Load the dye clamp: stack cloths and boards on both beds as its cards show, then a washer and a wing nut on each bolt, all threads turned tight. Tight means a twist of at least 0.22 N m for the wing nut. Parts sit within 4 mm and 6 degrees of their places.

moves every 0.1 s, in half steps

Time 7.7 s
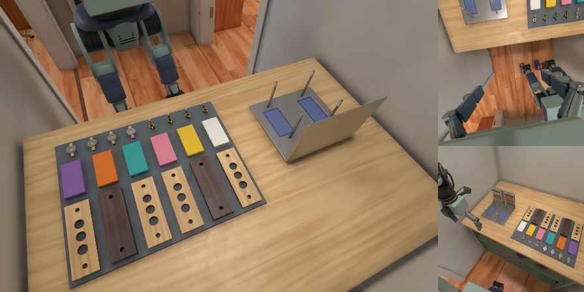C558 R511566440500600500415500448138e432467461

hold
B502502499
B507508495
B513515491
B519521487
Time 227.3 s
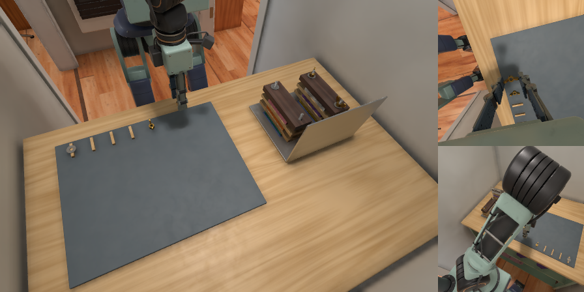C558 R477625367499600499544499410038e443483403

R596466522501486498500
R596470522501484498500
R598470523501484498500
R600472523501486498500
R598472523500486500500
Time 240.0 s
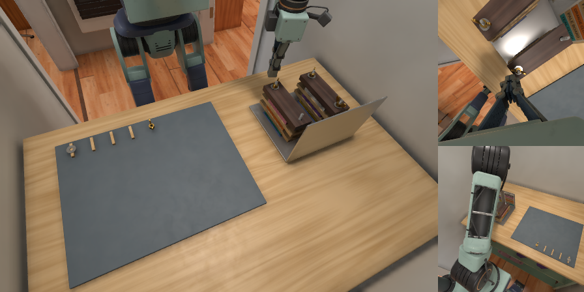C558 R544615388500600499505499400000e481487405

R472470490502508501500
R451486481502512501536
R427498471500518500500
R410508465500522500500
R403514463499524502500
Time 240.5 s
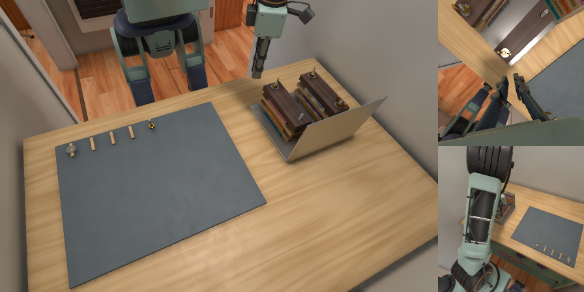C558 R529611383500600499492499400024e471481408

R401514462499524502500
R403514463500524500500
R401514462500524500500
R399516462501524503500
R403514463501524503500
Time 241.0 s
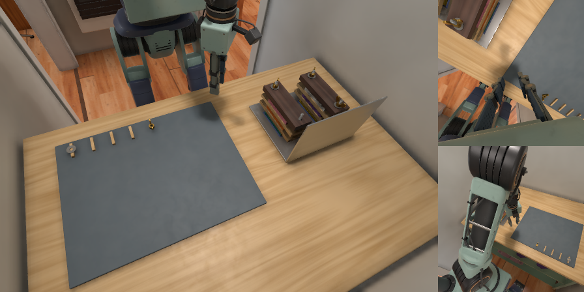C558 R501615373500600499469499405036e459478409

R401514462499524502500
R403514463500524500500
R401514462500524500500
R400514460499524502500e455510491
R401514462499524502500
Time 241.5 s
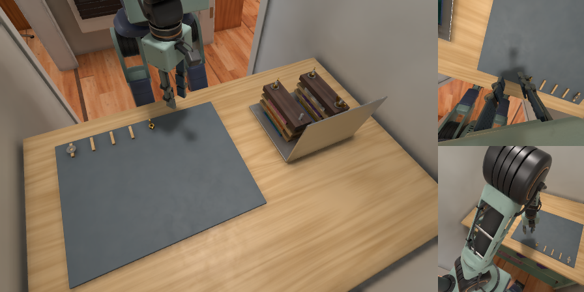C558 R474619362500600500448500415036e447480407

R403514463499524502500
R403514463499526502500
R401516462499526502500
R401516462500524500500
R403514463498524499500
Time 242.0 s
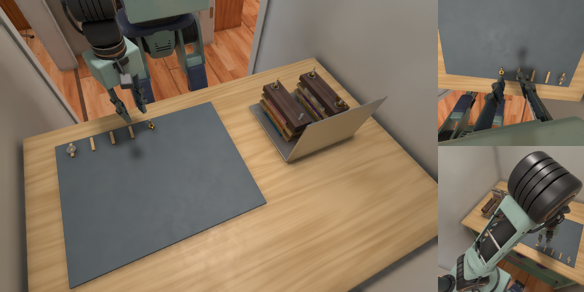C558 R449623353499600500431500428036e435484404

R401514460497524501500
R402514460499524502500
R403514463499524502500
R401514462499524502500
R405516464499524502500
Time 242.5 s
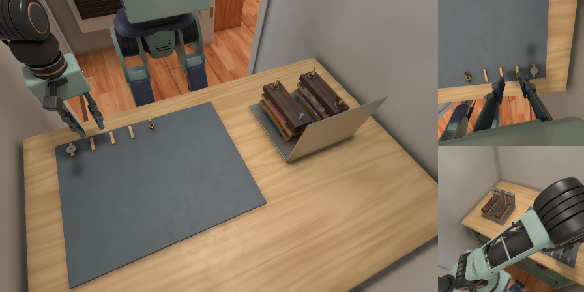C558 R419627342499600500415500448036e423492400

R412518466499522502500e455538485
R436522476497516501500e464532488
R461522485498510499500e480524489
R484514492e494512492
R494504498499500502500e501502498
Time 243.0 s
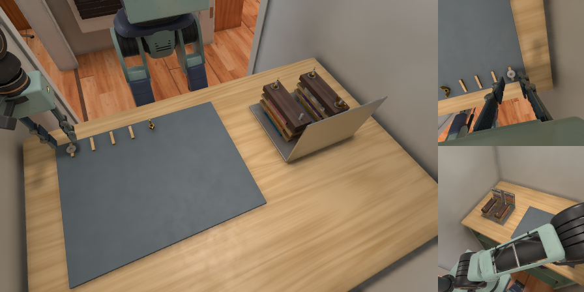C558 R404632336500600500409500459036e415500396

hold
hold
R503512499
R502526501
R500536500
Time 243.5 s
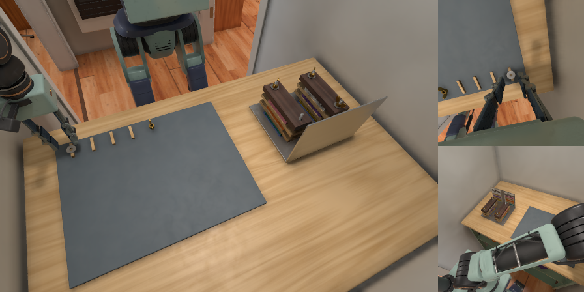C558 R404635336499600500409499459036e415501395

R500538500
R501532498
R500522500
R500510500
hold
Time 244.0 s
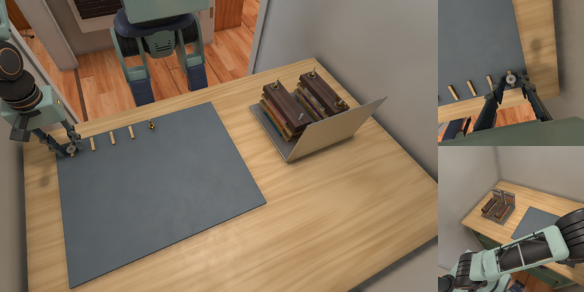C558 R404642336499600500409499459036e414506392

hold
R500500500500500500478
hold
hold
hold
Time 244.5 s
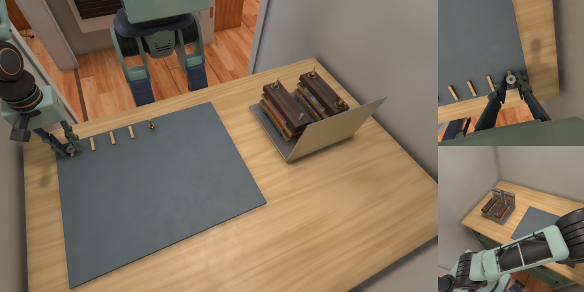C558 R404642336499600500409499459024e414506392

hold
hold
hold
R500492500
R502480501
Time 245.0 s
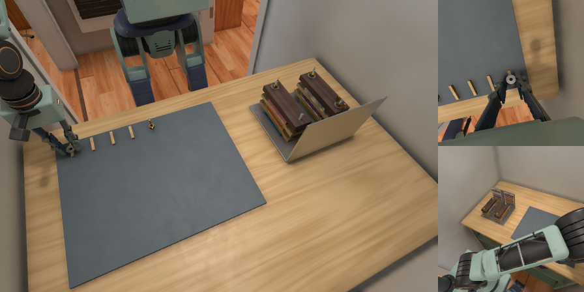C558 R404641336499600500409499459024e414505392

R510462501
R524448504
R554450508
R582458509
R598470510
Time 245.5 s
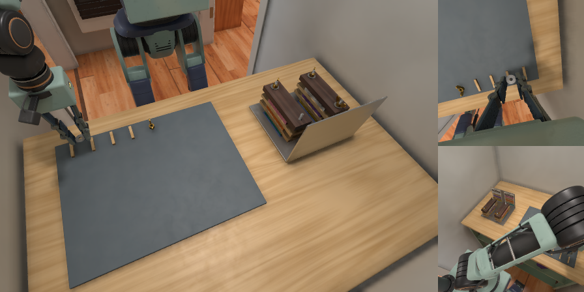C558 R418629338499600500409499459024e422496396

R602480511
R602486511
R602486511
R602484511
R601484513
